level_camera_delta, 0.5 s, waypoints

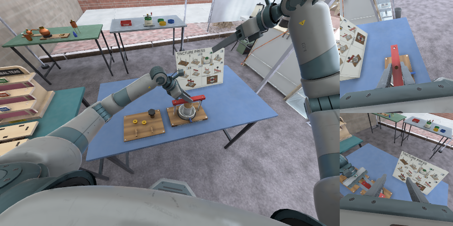R 240 236 578, -45 70 55, 78 0 63, 71. L 118 499 491, 66 73 17, 24 0 -97, 30. Base. Camera 662, 0 80 61, 100 0 0

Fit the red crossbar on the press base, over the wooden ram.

R500500500500500500500 L500512500500500500494
